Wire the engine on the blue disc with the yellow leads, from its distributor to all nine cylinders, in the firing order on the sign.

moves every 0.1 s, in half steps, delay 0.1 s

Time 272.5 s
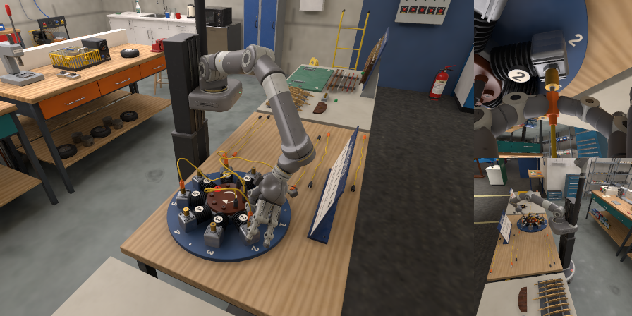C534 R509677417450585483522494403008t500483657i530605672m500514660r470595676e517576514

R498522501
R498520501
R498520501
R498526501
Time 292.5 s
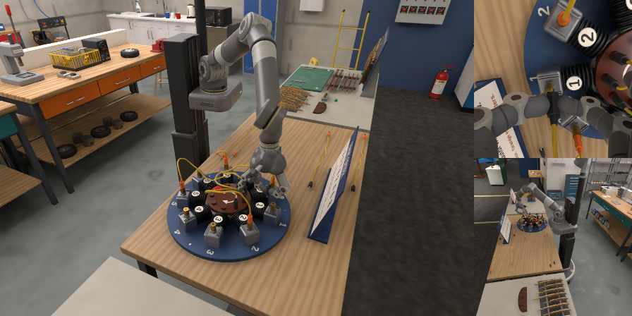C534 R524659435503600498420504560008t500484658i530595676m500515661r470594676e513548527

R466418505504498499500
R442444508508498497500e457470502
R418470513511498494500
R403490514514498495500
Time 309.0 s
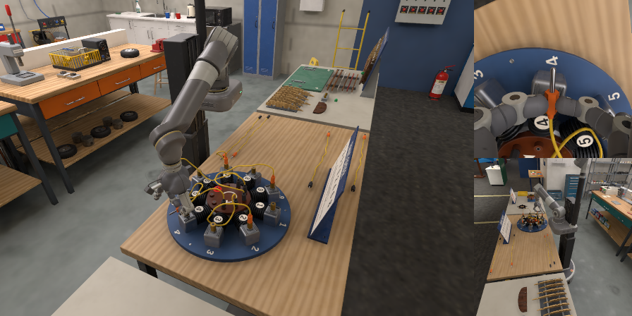C534 R448679430501600500432500574007t500482658i530609670m500513660r470599675e484561508

R502500499500500500500
hold
hold
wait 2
R501500502
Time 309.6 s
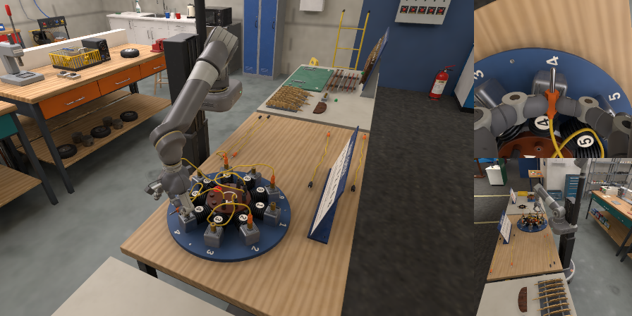C534 R448679430501600500432500574007t500482658i530609670m500513660r470599675e484561508

hold
R500498503
hold
R500500500
hold
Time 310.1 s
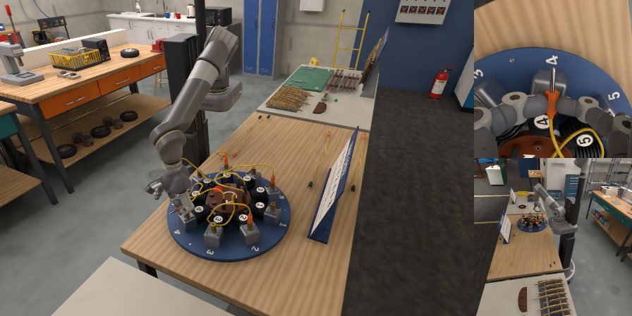C534 R448679430501600500432500574007t500482658i530609670m500513660r470599675e484561508

R501504502
R503508500
R503512500
R503516500
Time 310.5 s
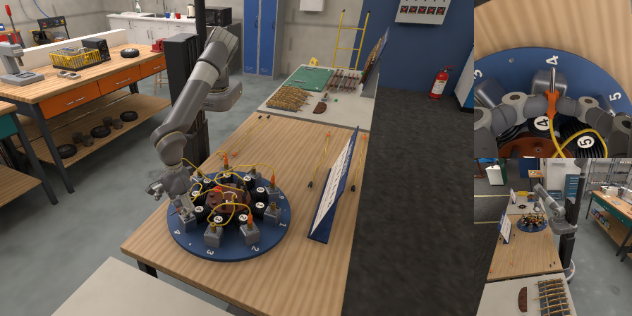C534 R448680430501600500432500574007t500483657i530609670m500513660r470599675e484561508

R501522502
R504526502501500502500
R505528504
R505528506
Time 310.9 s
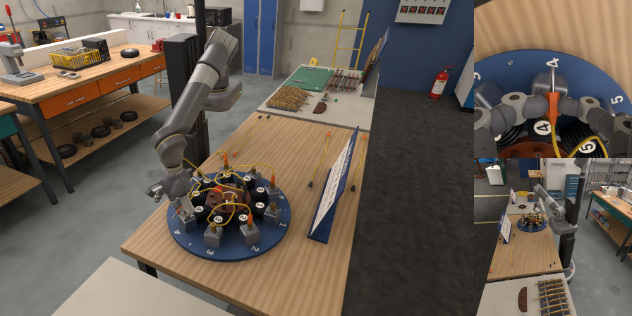C534 R448682430500600500432500573009t500482656i530609670m500515660r470599675e484563507

R506524505
Rt500506499i500499501m500487494
hold
hold
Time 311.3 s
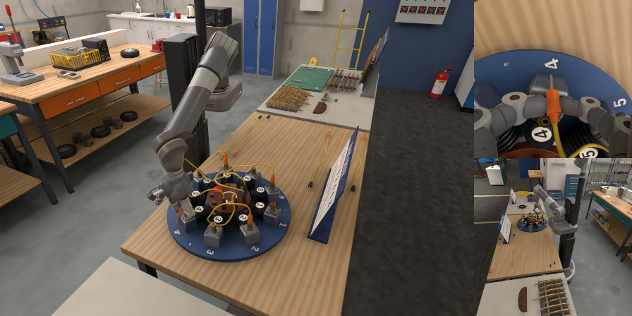C534 R448685430500600500432500574009t500482657i530608671m500515661r470599675e484564506

hold
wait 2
Rt500508497i500503498m500483490r500501499
Rt500515492i500505496m500472481r500503498
Rt500523486i500504497m500462469r500502498
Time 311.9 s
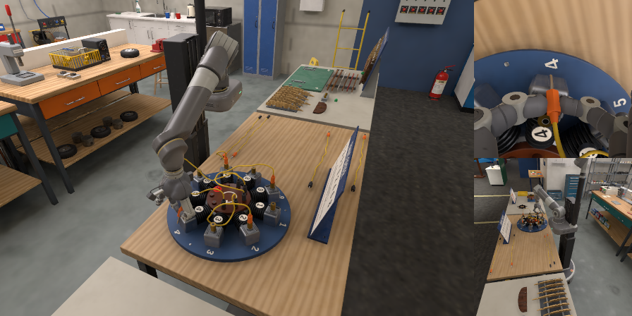C534 R448685430500600500432500574009t500483657i530607671m500515661r470599675e484564506

R504500502t500524484i500503498m500461467r500499500
R502496499i500502498m500462468r500496502
R499490496502500499500r500495502
R501474494505500494500
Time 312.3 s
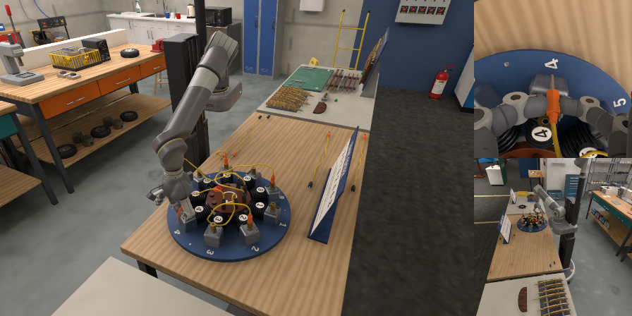C534 R448685430500600501432500573008t500483658i530606672m500514660r470598675e484564506

R502460496513500488500i500503498
R506450498518500484500
R511452502520500480500
R514460505527500475500e429534481
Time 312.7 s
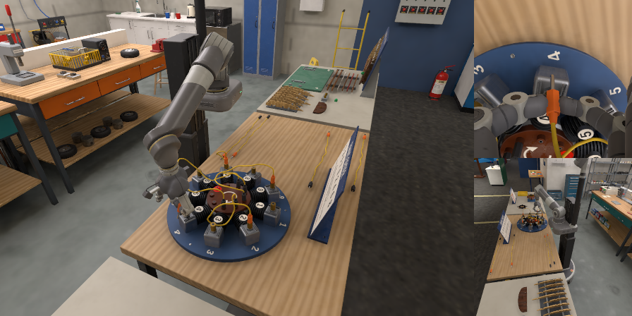C534 R450675429510599511432499573008t500483658i530604673m500514660r470595676e477566504

R514470509533500471500e407560474
R510482510532502469500e411578474
R510496510527502473500
R509502508517502483500
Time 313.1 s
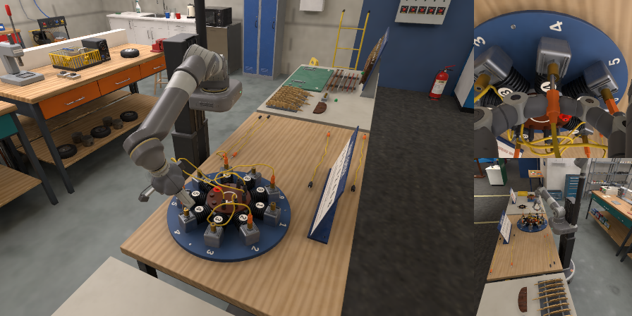C534 R453670431529590531432496573008t500483658i530604673m500514660r470595676e460580500

hold
hold
hold
R500500500502500499500
